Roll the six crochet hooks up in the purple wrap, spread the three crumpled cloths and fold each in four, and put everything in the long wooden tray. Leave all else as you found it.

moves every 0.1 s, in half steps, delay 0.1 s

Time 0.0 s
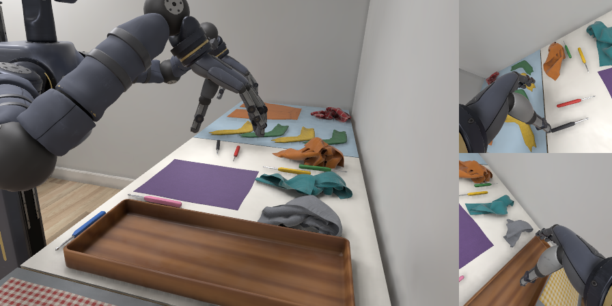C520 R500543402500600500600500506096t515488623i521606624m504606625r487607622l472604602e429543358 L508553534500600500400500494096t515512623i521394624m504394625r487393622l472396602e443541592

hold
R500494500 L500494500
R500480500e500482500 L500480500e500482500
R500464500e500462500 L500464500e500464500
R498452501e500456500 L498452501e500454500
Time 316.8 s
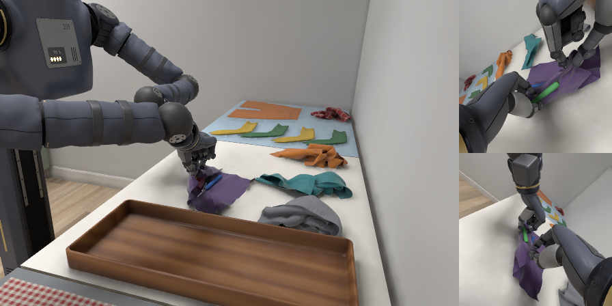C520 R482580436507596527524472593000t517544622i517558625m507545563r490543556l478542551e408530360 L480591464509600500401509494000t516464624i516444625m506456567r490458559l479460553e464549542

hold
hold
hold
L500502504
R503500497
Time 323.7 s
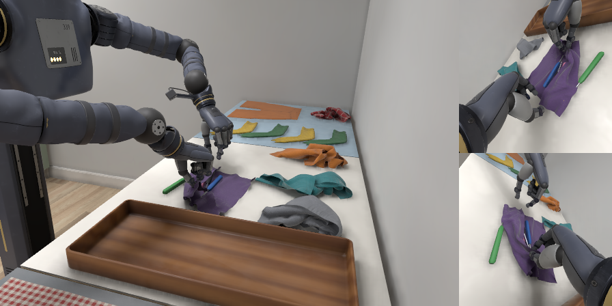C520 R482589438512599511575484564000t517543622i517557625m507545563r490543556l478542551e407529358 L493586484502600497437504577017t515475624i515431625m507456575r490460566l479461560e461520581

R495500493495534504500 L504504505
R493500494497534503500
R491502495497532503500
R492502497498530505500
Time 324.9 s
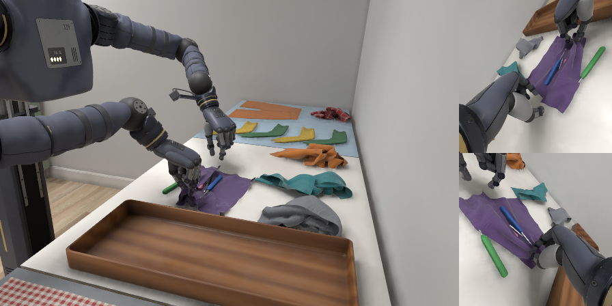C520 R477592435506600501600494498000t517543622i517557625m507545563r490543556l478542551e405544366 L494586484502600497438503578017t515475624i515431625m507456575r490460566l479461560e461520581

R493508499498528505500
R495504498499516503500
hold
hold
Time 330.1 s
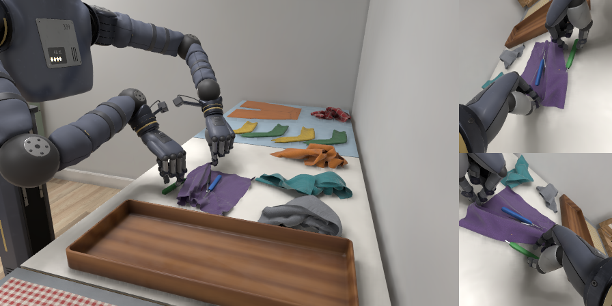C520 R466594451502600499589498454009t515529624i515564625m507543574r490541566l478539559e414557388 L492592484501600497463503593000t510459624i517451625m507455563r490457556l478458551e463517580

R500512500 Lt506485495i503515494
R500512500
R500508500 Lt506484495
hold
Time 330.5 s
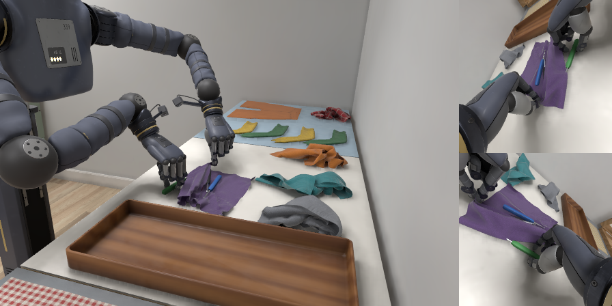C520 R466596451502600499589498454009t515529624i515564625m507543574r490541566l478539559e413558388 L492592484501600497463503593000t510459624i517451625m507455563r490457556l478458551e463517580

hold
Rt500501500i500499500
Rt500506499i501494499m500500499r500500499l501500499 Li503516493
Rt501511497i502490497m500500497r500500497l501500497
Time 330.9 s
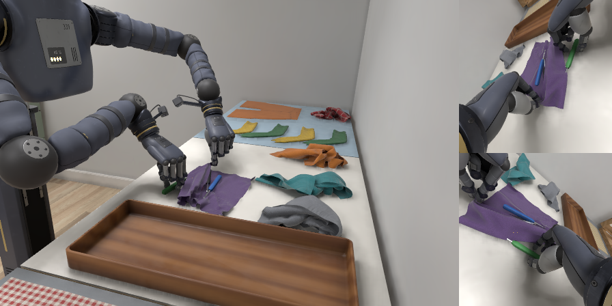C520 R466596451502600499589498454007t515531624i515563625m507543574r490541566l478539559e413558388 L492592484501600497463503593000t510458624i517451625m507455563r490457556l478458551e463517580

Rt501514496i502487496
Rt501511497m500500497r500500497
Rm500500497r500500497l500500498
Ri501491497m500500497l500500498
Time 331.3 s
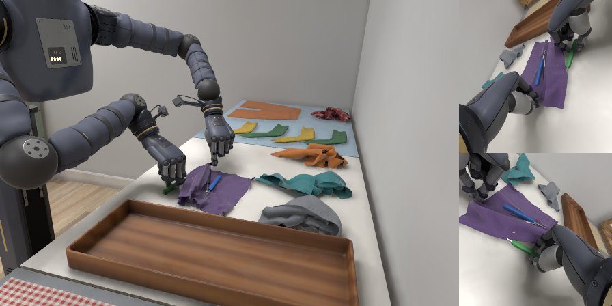C520 R466596451502600499589498454000t515536623i516558624m507544570r490541562l479540556e413558388 L492592484501600497463503593000t510458624i517451625m507455563r490457556l478458551e463517580

Rt501510497m500500497r500500497l500501498
Ri502490497m500500497r500500497l501501498
Rm500500497l500501498
Rt501511497m500500497r500501497l500501498
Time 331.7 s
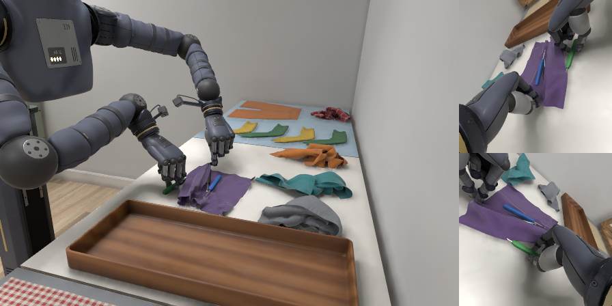C520 R466596451502600499589498454000t515536623i516558624m507544567r490541559l479541553e413558388 L492592484501600497463503593000t510458624i517451625m507455563r490457556l478458551e463517580

hold
Ri501489496m500501497l500501498
Rt501511496r499501499
R500502500
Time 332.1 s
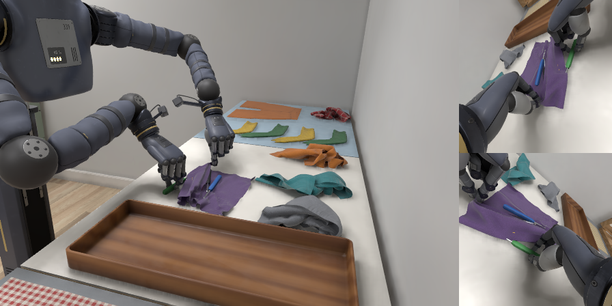C520 R466596451502600499589498454000t515536624i516558624m507545563r490542556l478542551e413558388 L492592484501600497463503593000t510458624i517451625m507455563r490457556l478458551e463517580

hold
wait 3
R496502495
R493500490
R494500485
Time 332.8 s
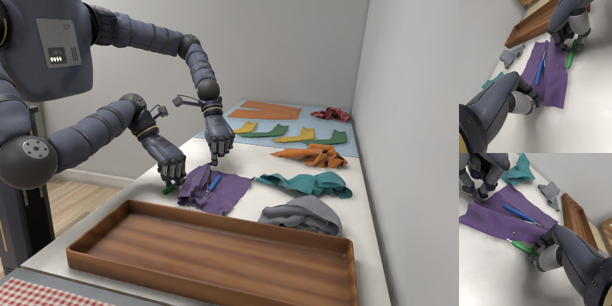C520 R465596450502600499589498454000t515536623i516558624m507545563r490542556l478542551e412558387 L492592484501600497463503593000t510458624i517451625m507455563r490457556l478458551e463517580

R494500485
R492498486
R493498488
R494498487
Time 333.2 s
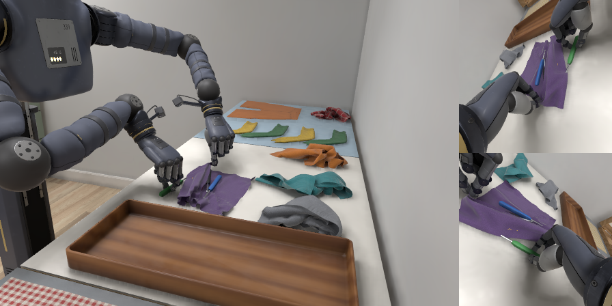C520 R464596447502600499589498454000t515536623i516558624m507545563r490542556l478542551e410558384 L492592484501600497463503593000t510458624i517451625m507455563r490457556l478458551e463517580

R495498489
R497498493
hold
hold
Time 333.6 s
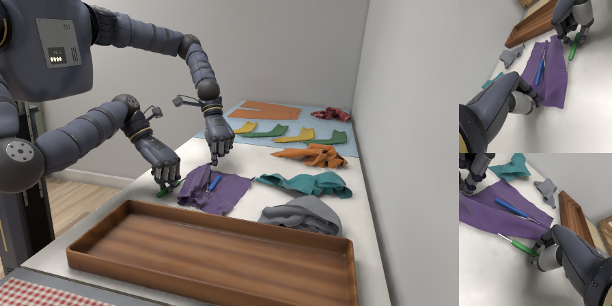C520 R463596445502600499589498454000t515536623i516558624m507545563r490542556l478542551e409557383 L492592484501600497463503593000t510458624i517451625m507455563r490457556l478458551e463517580

hold
hold
L500500500
R500498500
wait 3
R494500492
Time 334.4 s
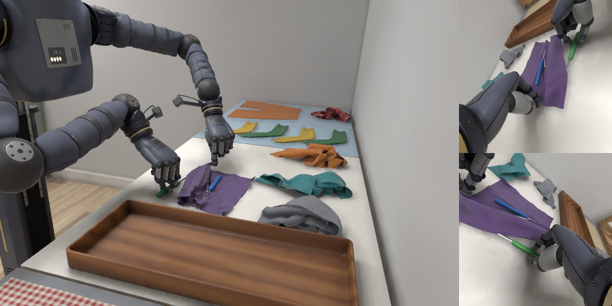C520 R463596445502600499589498454000t515536623i516558624m507545563r490542556l478542551e409557383 L492592484501600497463503593000t510458624i517451625m507455563r490457556l478458551e463517580

R490500482e492492482
R489500481
R490498482
R491498484
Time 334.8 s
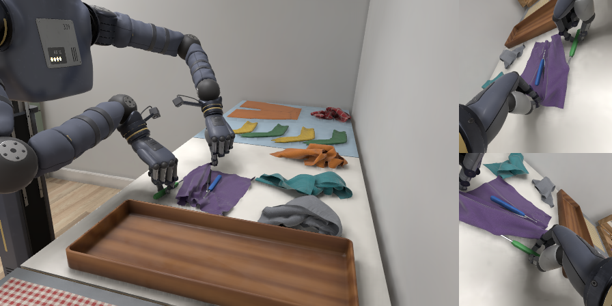C520 R461596441502600499589498454000t515536623i516558624m507545563r490542556l478542551e407556379 L492592484501600497463503593000t510458624i517451625m507455563r490457556l478458551e463517580

R494498487
R495498489
R497498493
R498496495
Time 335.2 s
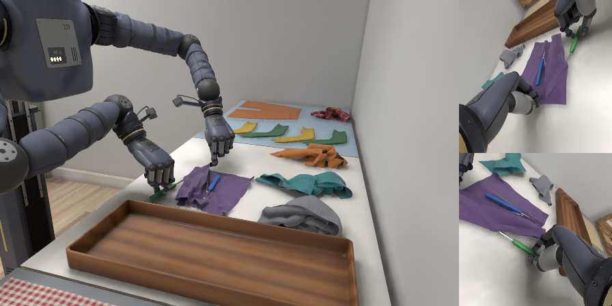C520 R460595439502600499589498454000t516536623i516558624m507545563r490542556l478542551e405555377 L492592484501600497463503593000t510458624i517451625m507455563r490457556l478458551e463517580

R498492496
R499488498
R499484498
R499480498
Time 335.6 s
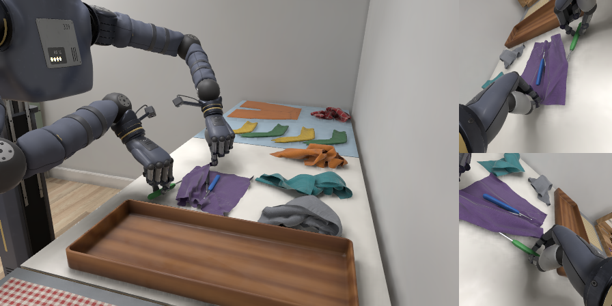C520 R460593439502600499589498454000t516536623i516558624m507545563r490542556l478542551e406555376 L492592484501600497463503593000t510458624i517451625m507455563r490457556l478458551e463517580

R500482500
R500488500
hold
hold
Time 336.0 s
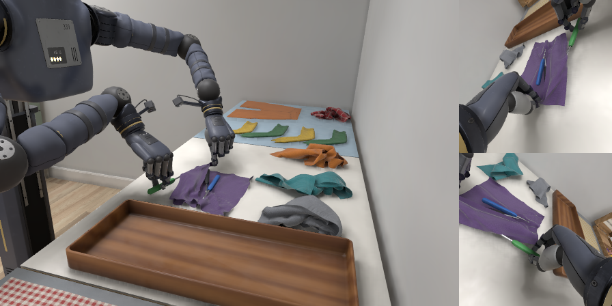C520 R460590439502600499589498454000t516536623i516558624m507545563r490542556l478542551e406554376 L492592484501600497463503593000t510458624i517451625m507455563r490457556l478458551e463517580

hold
R496502495500502500500
R494502492500504500500
R493502490500504500500
R493502490500504500500
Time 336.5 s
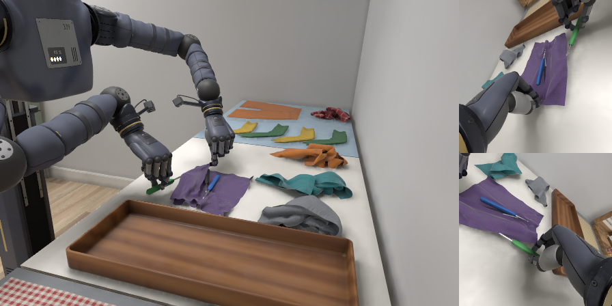C520 R459591437502600499588498452000t516536623i516558624m507545563r490542556l478542551e405554375 L492592484501600497463503593000t510458624i517451625m507455563r490457556l478458551e463517580

R493502490500506500500
R493502490500506500500
R493502488500504500500
R493502490500504500500e496494491
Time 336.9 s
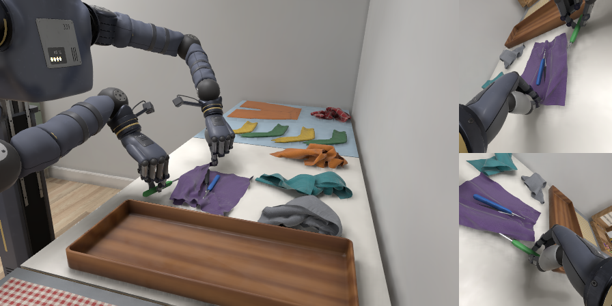C520 R457591435502600499586498449000t516536623i516558624m507545563r490542556l478542551e403555374 L492592484501600497463503593000t510458624i517451625m507455563r490457556l478458551e463517580

hold
R499500498
hold
hold
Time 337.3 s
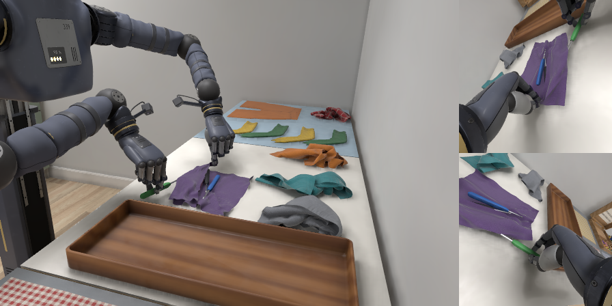C520 R457591434502600499585498448000t516536623i516558624m507545563r490542556l478542551e403554373 L492592484501600497463503593000t510458624i517451625m507455563r490457556l478458551e463517580

R489498500500496500500
R483498501500494500500
R483500501500492500500
R485500500500492500500
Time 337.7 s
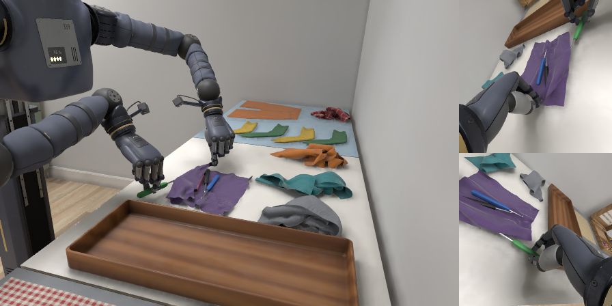C520 R454591434502600499588498452000t516536623i516558624m507545563r490542556l478542551e402554372 L492592484501600497463503593000t510458624i517451625m507455563r490457556l478458551e463517580

R489498500500492500500
R494496501500492500500
R498490501500494500500 L493496503500494500500
R503482501500494500500t499511496r500501499 L485494505500490500500
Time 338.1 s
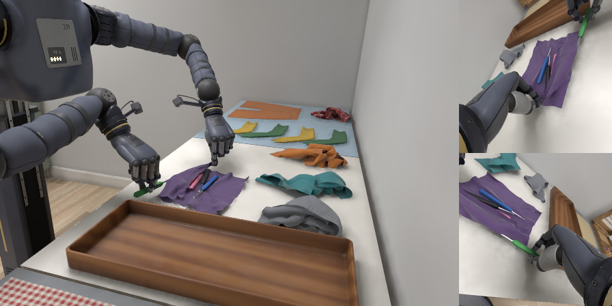C520 R453590434502600499590498456000t516536623i516558624m507545563r490542556l478542551e401553370 L492592484501600497462503592000t510458624i517451625m507455563r490457556l478458551e462517580

R505474502500494500500 L481492506500488500500
R508468503500494500500 L483492505500486500500
R509470505500494500500 L483492505500486500500
R511476506500494500500 L483492505500488500500
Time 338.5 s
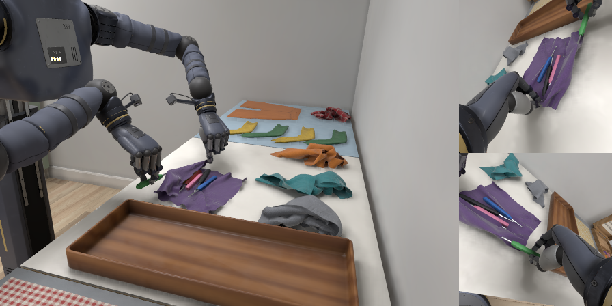C520 R455583435502600499592497461000t514537623i516558624m507545563r490543556l478542551e403551370 L487590485502600497452503587000t510458624i517451625m507455563r490457556l478458551e460518583

R518484505500494500500 L483492505500488500500
R525492507 L483492505500488500500
R534494507502496499500e522488506 L483492505500486500500
R543494508502494499500 L483494505500486500500
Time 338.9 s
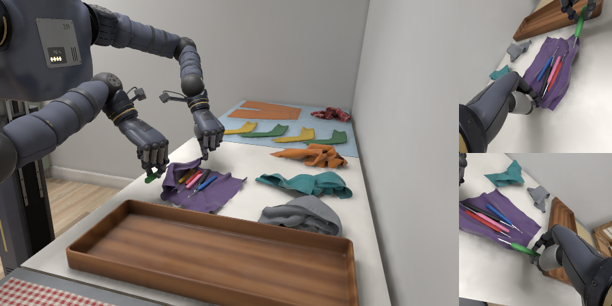C520 R460582436502600499593498464000t514537623i516558624m507545563r490543556l478542551e407549371 L484589486502600497444503583000t510458624i517451625m507455563r490457556l478458551e458520585

R549494507500494500500t502511497 L483492505500488500500
R552496508500496500500 L483492505500488500500
R552498510500496500500 L491496504
R550498509500496500500
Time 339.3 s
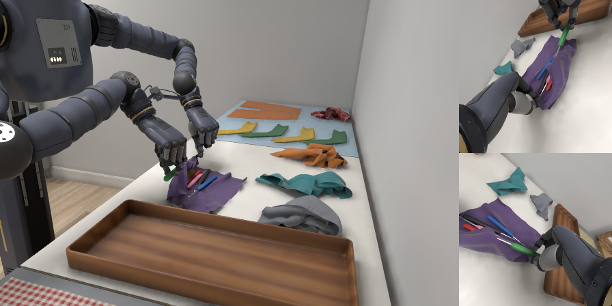C520 R471581438502600499594498467000t514536624i516558624m507545563r490543556l478542551e412547374 L481587488502600497438504578000t510458624i517451625m507455563r490457556l478458551e456521586

R547500508 L500500500
R543504508500498500500
R540506506500496500500
R540508506e518492512
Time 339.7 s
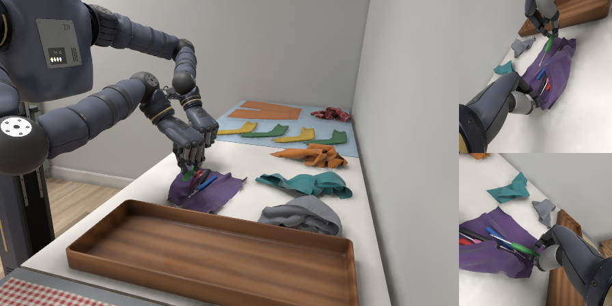C520 R482582440501600499595499470000t514536624i516558624m507545563r490543556l478542551e417546378 L481587488502600497438504578000t510458624i517451625m507455563r490457556l478458551e456521586

R540510506501498497500e516492512
R540512506t503511496
R538516507500498500500
R536516506500498500500
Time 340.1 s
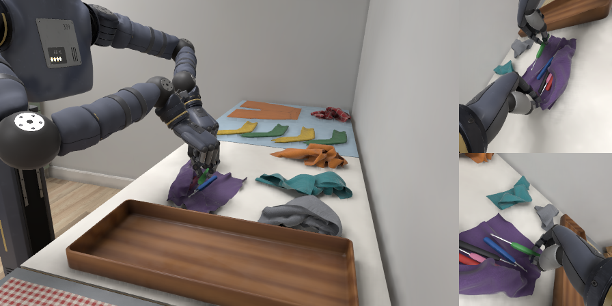C520 R490585441501600499596498471000t515537624i516558624m507545563r490543556l478542551e420545381 L481587488502600497438504578000t510458624i517451625m507455563r490457556l478458551e456521586

R522510506
hold
hold
hold
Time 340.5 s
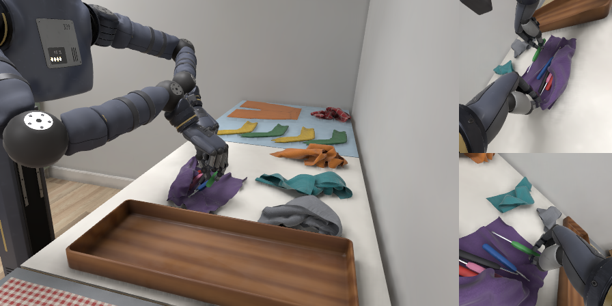C520 R492586442502600499596498471000t515536624i516558624m507545563r490543556l478542551e421545383 L481587488502600497438504578000t510458624i517451625m507455563r490457556l478458551e456521586

hold
R491508500500508500500 L491502504500494500500
R485516500500516500500 L482504508500486500500
R483518501500518500500 L477506508500484500500
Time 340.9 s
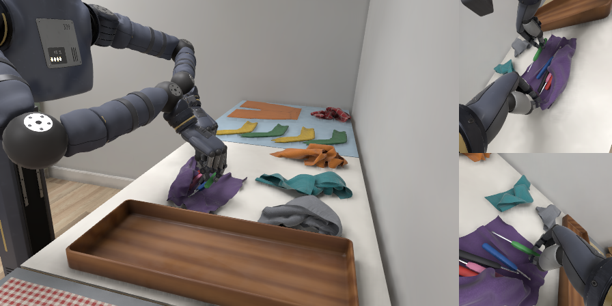C520 R491588442502600499594498466000t515536624i516558624m507545563r490543556l478542551e421547384 L479588488502600497434504575000t510458624i517451625m507455563r490457556l478458551e455522587

R485514500499518498500 L482506508500484500500
R487516499500518500500 L485506506500484500500e499506498
R489516500500516500500 L485506505500484500500
R494514501500510500500 L486508502500486500500
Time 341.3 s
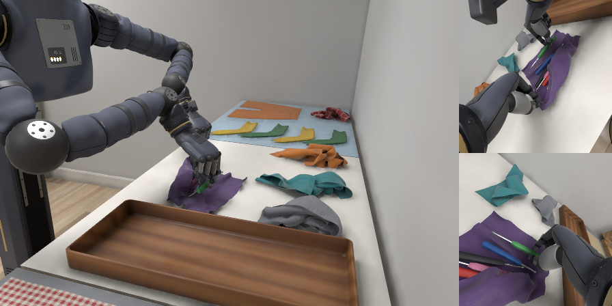C520 R488591442502600499589498454000t515536624i516558624m507545563r490543556l478542551e420550386 L475589490503600498425504567000t510458624i517451625m507455563r490457556l478458551e454524587

R495512502 L488510503500484500500
R496510502 L490508502500482500500
R496510502 L492508501500484500500
R497510499 L492510501500484500500
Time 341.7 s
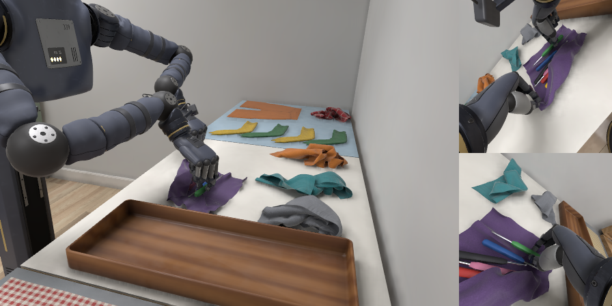C520 R487593442502600499588498452000t515536624i516558624m507545563r490543556l478542551e419552387 L473591490503600498418504557000t510458624i517451625m507455563r490457556l478458551e454528585

R498508501t502510496i502491497 L494510501500482500500
R498504501t501508497i501493498 L494512501500482500500
Rt501506499i501495499 L496512502500484500500
Rt500502500i500498500 L498508501500490500500t506491497i501509496m500501503r500501502l500501501
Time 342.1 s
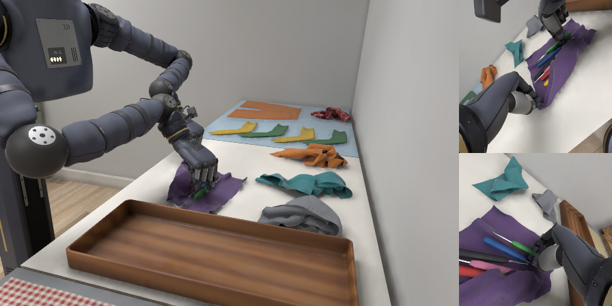C520 R487595442502600499588498452001t515536624i516559625m507545563r490543556l478542551e419552387 L472594491503600498411504545000t510458624i517452625m507455563r490457556l478458551e454532583

R500500500t500499500i500500499 Lt506501499i499497499m500502507r500502507l501501503
Lt505509500i498488500m500501507r500502506l501503506
Ri500500499 Lt506510501i498486501m500500506r500501508l501502507
R500500500 Lt505509501i498487501m500500506
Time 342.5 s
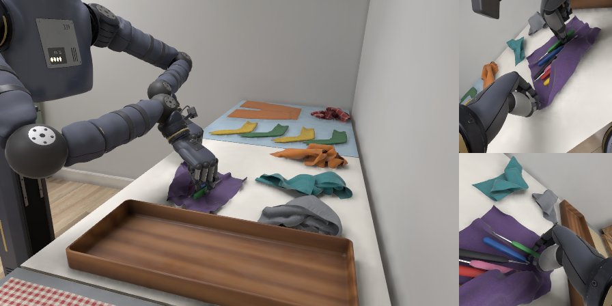C520 R487595442502600499588498453003t515535624i516560624m507545563r490543556l478542551e419552387 L472594491503600498410504544003t514466624i516440625m507456571r490460564l479461557e454533583

Lt501504501i499495501m500501504r500501503
Lt500501500i500499500m499500502r500500501l500500501
R500498500 Lt500501500i500499500m499500501l500500501
R500488500i500499500e507490497
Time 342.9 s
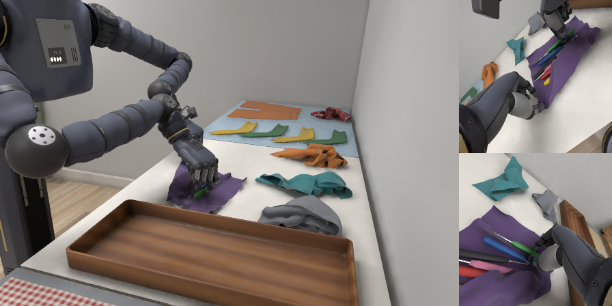C520 R487595442502600499588498453003t515535624i516560624m507545563r490543556l478542551e419552387 L472594491503600498410504544007t515469625i515438625m506457574r490460566l479461559e454533583

R499476498 L501498502i500499500
R498474496 L502488504
R498478496t500499500i499500500 L502476505t500499500
R496480495500494500500i499501500 L503476507i500501500
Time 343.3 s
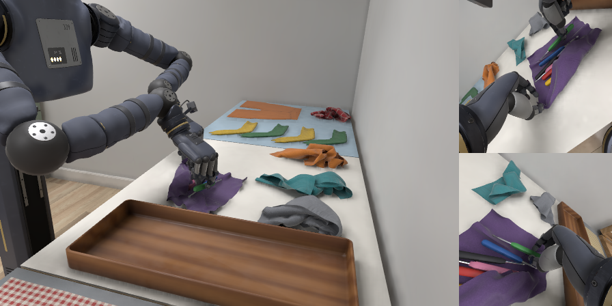C520 R486590442502600499588498453003t515535624i516560624m507545563r490543556l478542551e420550386 L472592491503600498410504544008t515469625i516437625m506457575r490460566l479461560e454531584

R490482491500490500500t500497500i499502500 L506482508t500497500i500503500
R482484484500488500500t500496500i500502500m500500502r500499502l500499501 L512490508501498502500t500496499i500503499m500500499
R476486480499486498500t500494501i500504501m500499505r500499504l500498504 L519496505501496502500t500497500i500502500
R471488473499486498500i500504501m500499504r500498507l501497504 L529500502500494500500t500498500i500501500
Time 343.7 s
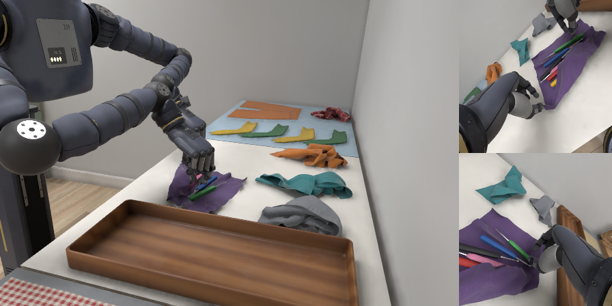C520 R483586439503600499592497461008t515531624i516563625m507544565r490542557l478541552e417548380 L475589493502600498410503543003t515466624i516440625m506457574r490460566l479461560e454529585

R465492470500486500500t500495501i499505501m499499507l501499505 L540502502500494500500t500494499i500505499m500500498r500500498l500500498
R460492468500486500500m499500504r500500503 L550500500500494500500t500497500i500504500m500500501r500501500l501500500e512490493
R458496468500488500500m500501504r500500502l500500503 L552500499500494500500r500500501e515488489
R473498479500492500500i500501500m500500502r500500502l500499502 L532500499i500498500r500500501l500500501
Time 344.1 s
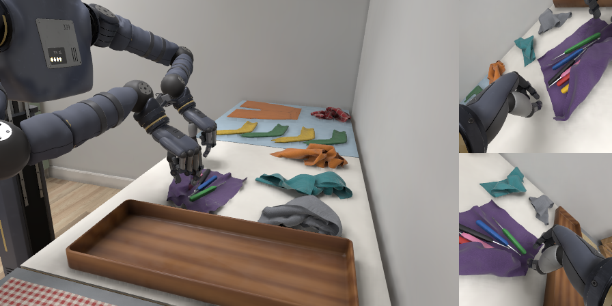C520 R474585431504600499596496471015t515526625i515568626m506544571r490541563l478539557e408546370 L486589493502600499408503538000t515463624i516443625m506457574r490460566l479461559e456527584

Rm500500502r500499503l500500502 L511500500t500494498i501505498m500500499r500499499l500500499
Rm500500502r500500502 Lt500498500i500501500m500500499r500500499l499500500
R501500502m500500502l501500501 Lt501494498i501506499m500500498r500500498l500500499
Rm500500502r500500501 Lt501491497i501509497m500500497r500500497l501500497
